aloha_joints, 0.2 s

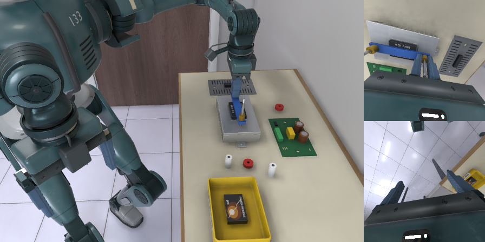R joints 108 42 -90 114 -73 95 -108, 390 -144 946, 0 0 -100, 0 100 0, 110. L joints 71 84 -71 120 89 -91 79, 355 376 832, 1 0 -100, -68 73 -1, 15. Torso joints 269. Base. Camera 710 -232 1325, -52 54 -66, 74 67 -3
[1.241, 1.473, -1.237, 2.100, 1.545, -1.585, 1.371, 0.14, 1.884, 0.738, -1.571, 1.983, -1.273, 1.666, -1.882, 1.00, 0.269, 0.000, 0.000, 0.000]

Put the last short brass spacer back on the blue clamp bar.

[1.239, 1.472, -1.238, 2.099, 1.545, -1.584, 1.371, 0.08, 1.884, 0.737, -1.571, 1.982, -1.273, 1.666, -1.882, 1.00, 0.269, 0.000, 0.000, 0.000]
